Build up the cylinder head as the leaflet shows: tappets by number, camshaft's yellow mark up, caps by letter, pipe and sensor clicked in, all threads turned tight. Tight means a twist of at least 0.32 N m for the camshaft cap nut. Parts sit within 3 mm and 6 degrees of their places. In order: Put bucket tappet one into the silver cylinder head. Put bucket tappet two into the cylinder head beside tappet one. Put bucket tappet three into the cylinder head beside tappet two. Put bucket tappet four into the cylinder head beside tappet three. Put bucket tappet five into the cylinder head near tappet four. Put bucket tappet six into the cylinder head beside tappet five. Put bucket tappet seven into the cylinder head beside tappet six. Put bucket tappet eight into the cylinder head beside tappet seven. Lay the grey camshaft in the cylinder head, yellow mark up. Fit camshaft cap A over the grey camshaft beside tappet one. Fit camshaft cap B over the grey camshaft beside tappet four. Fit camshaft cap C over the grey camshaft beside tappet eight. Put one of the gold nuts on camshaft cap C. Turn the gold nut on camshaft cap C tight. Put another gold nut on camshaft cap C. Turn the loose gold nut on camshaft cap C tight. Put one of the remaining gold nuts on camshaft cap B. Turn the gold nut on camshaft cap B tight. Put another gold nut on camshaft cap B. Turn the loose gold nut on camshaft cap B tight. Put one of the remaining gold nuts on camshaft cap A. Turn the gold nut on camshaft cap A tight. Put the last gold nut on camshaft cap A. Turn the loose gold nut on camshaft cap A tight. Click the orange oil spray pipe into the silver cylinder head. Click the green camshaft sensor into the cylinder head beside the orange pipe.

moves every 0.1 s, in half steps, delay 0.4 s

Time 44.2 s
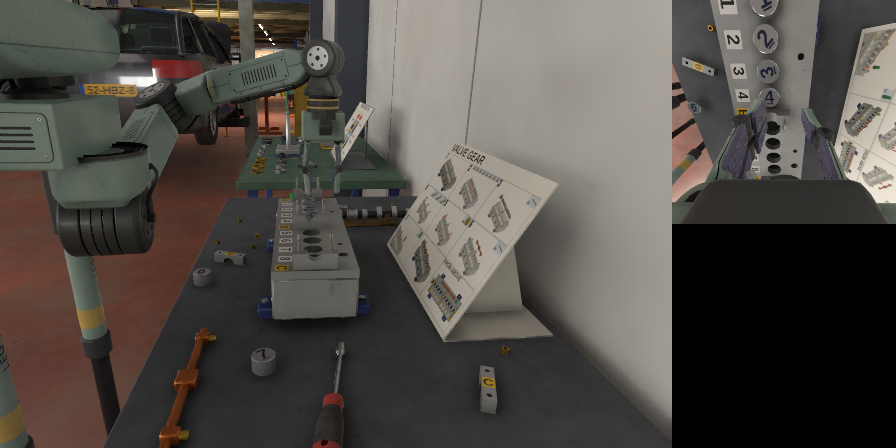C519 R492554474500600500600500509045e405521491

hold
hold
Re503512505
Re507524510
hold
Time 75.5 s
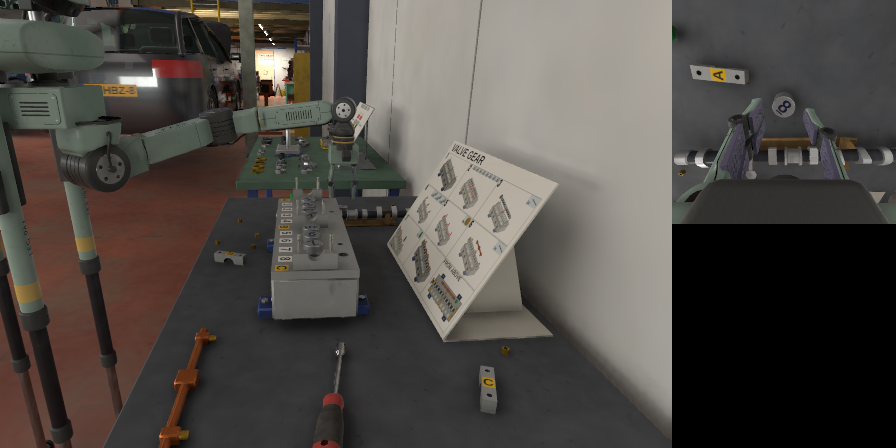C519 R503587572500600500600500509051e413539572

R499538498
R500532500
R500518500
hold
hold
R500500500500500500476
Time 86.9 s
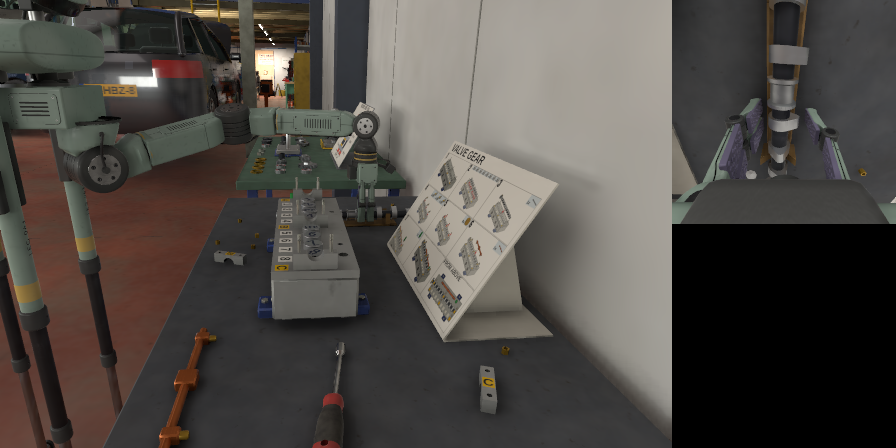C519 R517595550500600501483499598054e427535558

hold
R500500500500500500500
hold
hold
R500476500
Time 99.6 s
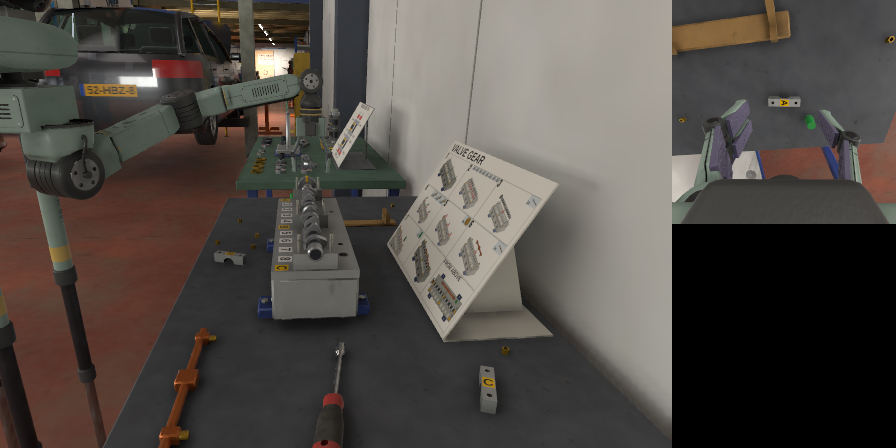C519 R479571577500600499400500500085e392529561

hold
hold
hold
hold
R500516496
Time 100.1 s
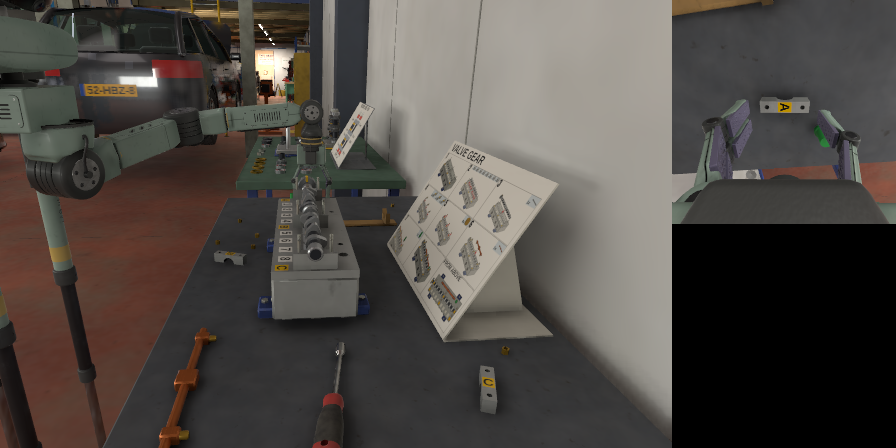C519 R479590582500600500400500501085e391539564

R499534494
R499540498
R500534500
R500520500
hold
hold
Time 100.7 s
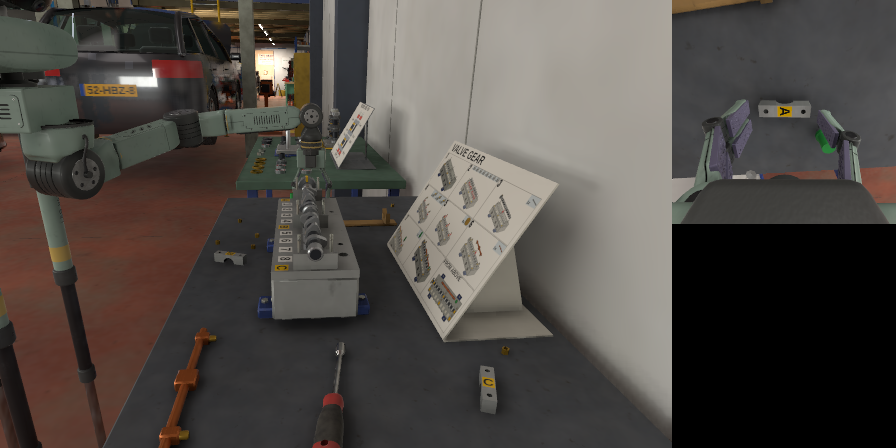C519 R479594581500600500400500500085e390540565

R500500500500502500478
hold
hold
hold
hold
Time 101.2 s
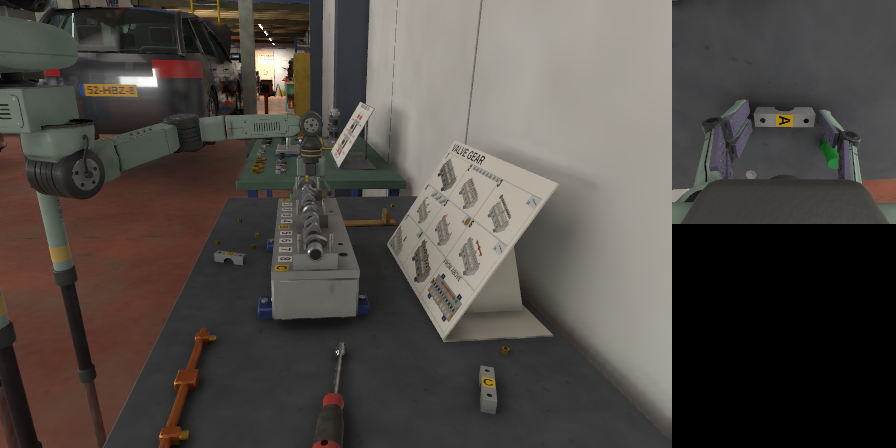C519 R479599581500600500400500501085e390543565

hold
hold
hold
hold
hold
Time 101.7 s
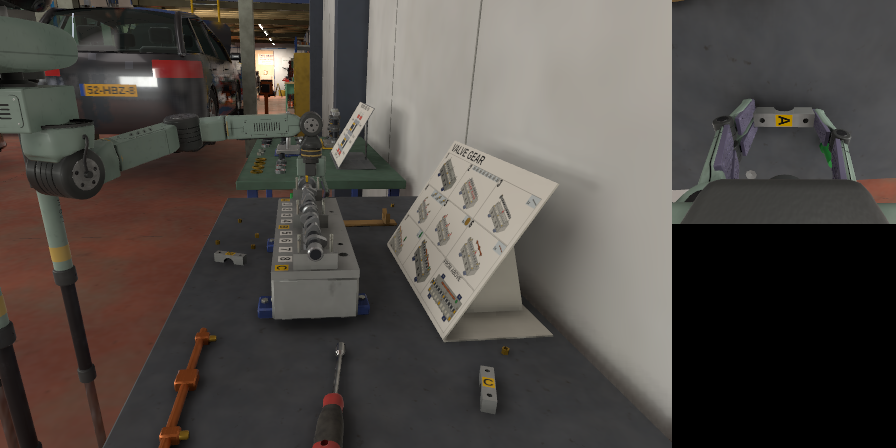C519 R479599581500600500400500501071e390543565

R500474500
R500444496500504500500
R499414489500514500500
R501400479501528502500
R501394463501546502500
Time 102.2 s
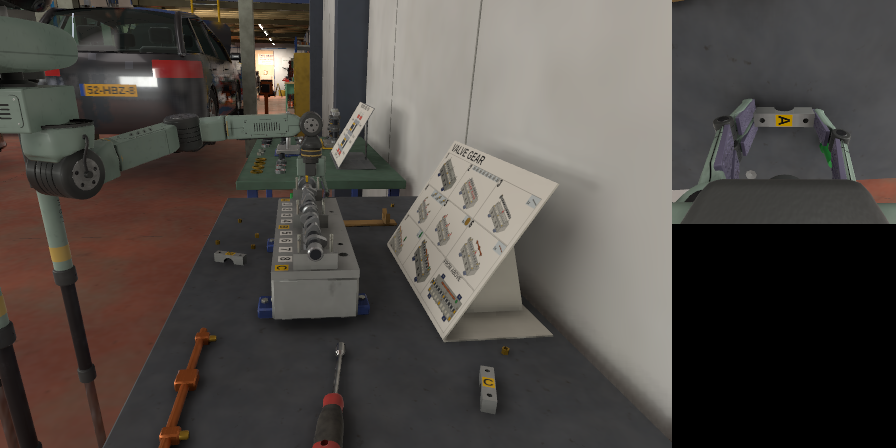C519 R479598581500600500400500501071e390543565

R500402453500562500500
R499422446500572500500
R501438441498580501500
R502456440499582503500
R502466440500580500500
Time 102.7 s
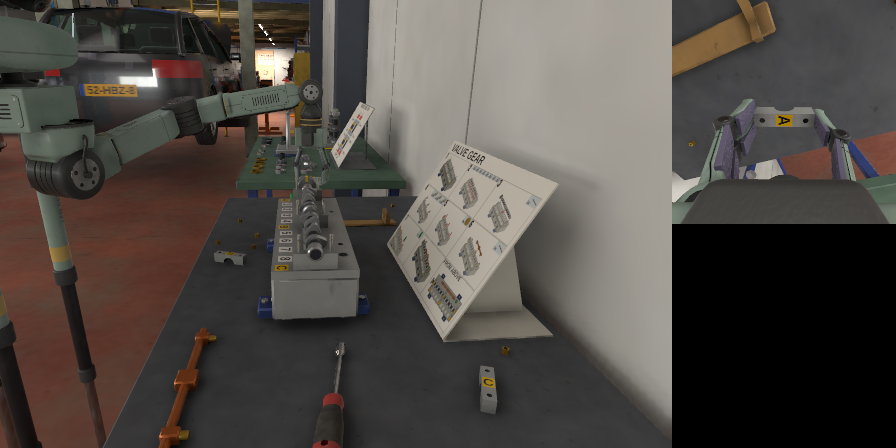C519 R479573575500600500404500529071e391531562

R500474439500580500500
R500480439500580500500
R501486441500580500500
R501488441498582501500
R502490440498580501500
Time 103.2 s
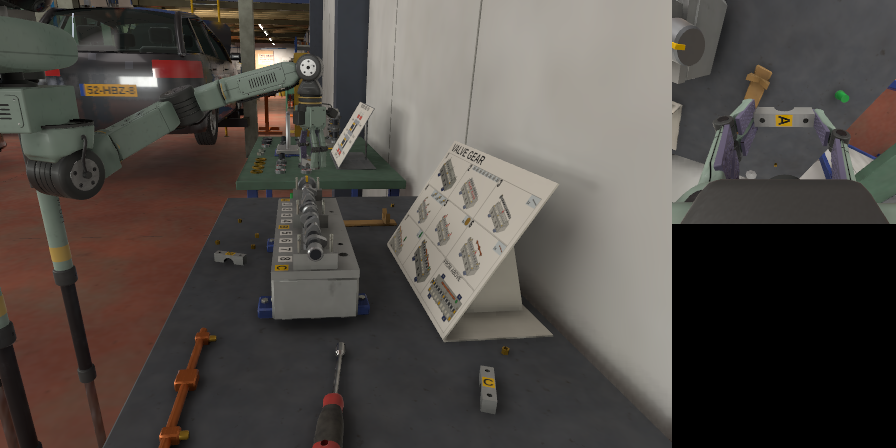C519 R479559559500600500451500587071e393524559

R502492440500580500500e510486488
R501492441500580500500
R500490439500580500500
R502490438500580500500
R501492441500580500500
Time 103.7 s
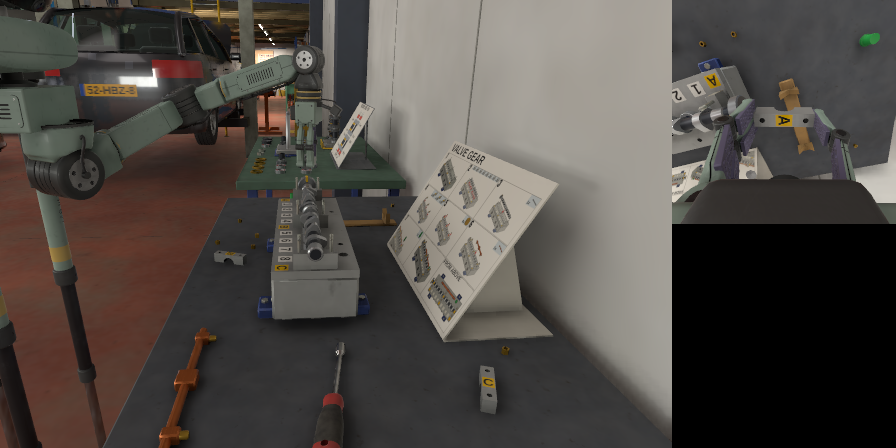C519 R480555542500600500527500596071e395524558

R500492439498582501500e519496485
R502494443498578501500e514482484
R501506454500562500500e511492490
R498518467500544500500e508508498
R501516484500522500500
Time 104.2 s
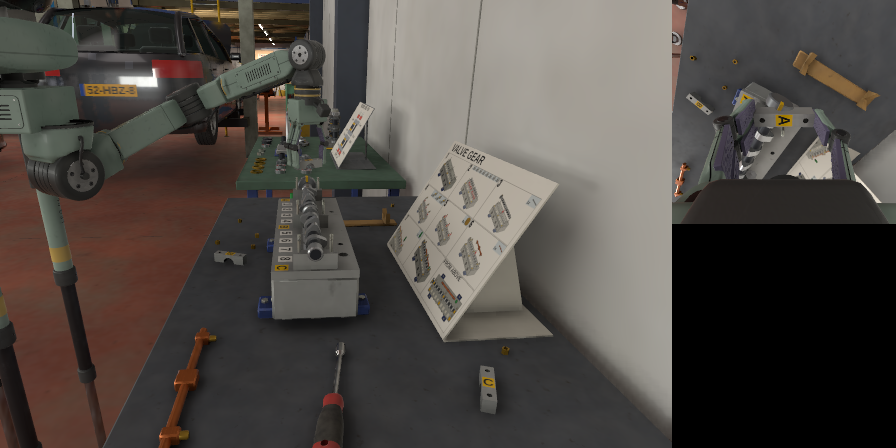C519 R480553525501600500587499550071e399523554

R502506495
R500500500
hold
R500502500
R500510500
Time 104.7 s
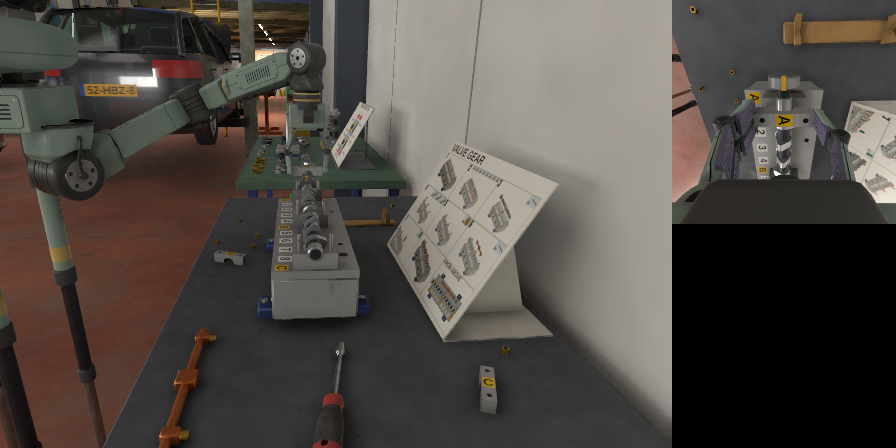C519 R480555516500600500600500509071e402522552

R500520500
R501528502
R498530501
R498528501
R500524500
R500514500
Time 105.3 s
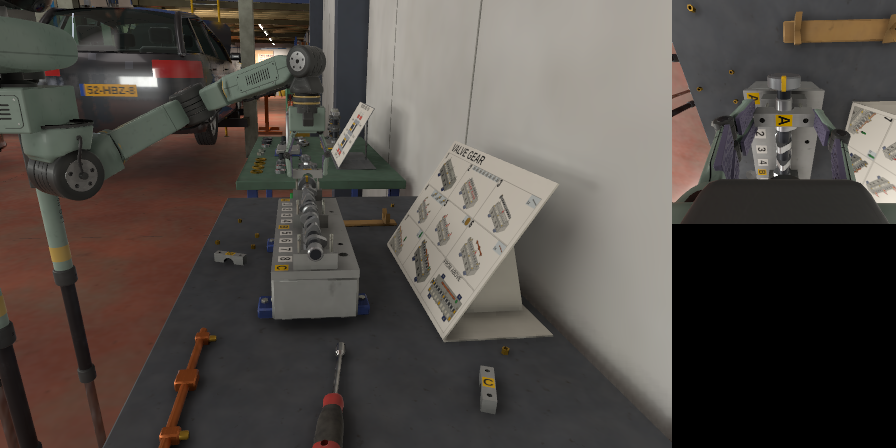C519 R480557516500600500600500509071e402523553

R500504500
hold
hold
R500500500500500500512
hold
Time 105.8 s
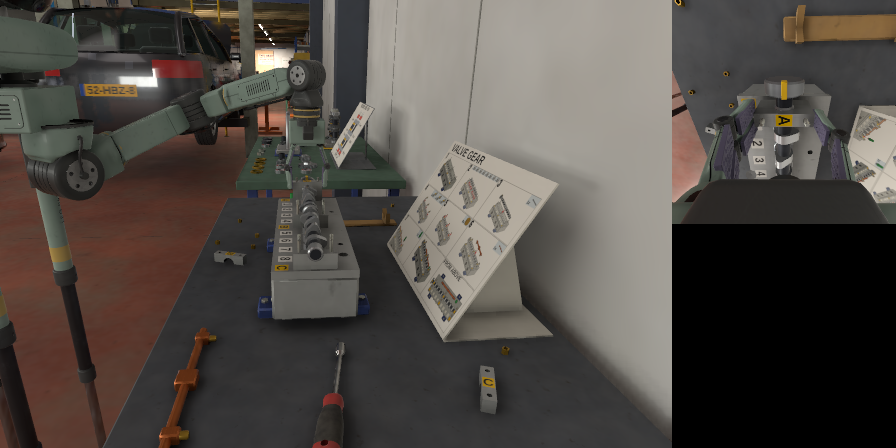C519 R480564516500600500600500509071e401527555

hold
hold
hold
hold
hold
hold
